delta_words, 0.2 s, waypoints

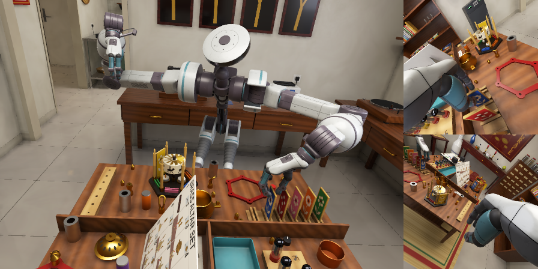R -382 321 1232, 0 100 0, 13 0 -99, 24, tips 21 35 153, 30 80 155, 6 81 154. L 314 584 758, 0 100 -1, 100 0 5, 19, tips 22 -38 153, 30 -78 154, 6 -78 154. Base. Camera 1475, 4 44 90, 100 -8 0

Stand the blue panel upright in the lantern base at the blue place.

R near 1t501499500i500500500m500500500 L right 0 close 8t500495501i500503500m500505499
